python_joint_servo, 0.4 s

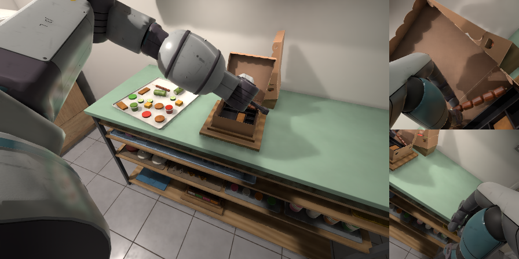R joints 149 81 -97 141 -96 70 -138, 521 -250 292, 1 0 -100, 93 38 1, 22, tips 21 36 153, 30 80 154, 6 79 154. L joints -40 128 49 113 22 -78 99, 814 377 113, 32 42 -85, -85 -27 -45, 0, tips 21 -44 153, 24 -71 155, 9 -55 80. Torso joints 367. Base. Head 44 44. Camera 215 57 541, 52 50 -69, 69 -72 0
right.servo_j([2.596, 1.416, -1.692, 2.470, -1.680, 1.224, -2.411])
right.gripper.move(0.022)
right.move_thumb(0.021, 0.036, 0.153)
right.move_index(0.030, 0.080, 0.154)
right.move_middle(0.006, 0.079, 0.154)
left.servo_j([-0.697, 2.226, 0.858, 1.966, 0.376, -1.360, 1.723])
left.gripper.move(0.000)
left.move_thumb(0.021, -0.044, 0.153)
left.move_index(0.024, -0.071, 0.155)
left.move_middle(0.009, -0.055, 0.080)
torso.move(0.367)
base.move(0.000, 0.000, 0.000)
head.move(0.767, 0.767)

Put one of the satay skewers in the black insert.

right.move_thumb(0.021, 0.037, 0.153)
left.servo_j([-0.761, 2.248, 0.841, 1.930, 0.322, -1.344, 1.781])
left.move_thumb(0.023, -0.049, 0.152)
left.move_index(0.025, -0.066, 0.154)
left.move_middle(0.009, -0.056, 0.080)
head.move(0.766, 0.766)
